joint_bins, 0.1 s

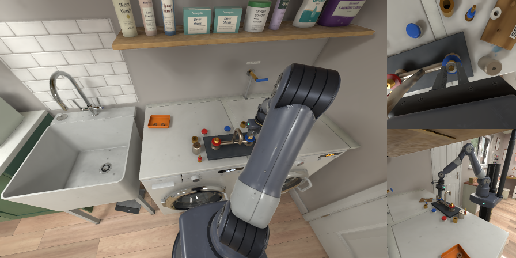R joints 35 40 87 7 45 -37, 473 -267 101, 16 -1 -99, -5 -100 0, 24. Torso joints 548. Camera 18 140 722, 66 -11 -75, -17 -99 0

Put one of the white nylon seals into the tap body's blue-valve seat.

128 129 128 128 127 128 31 128
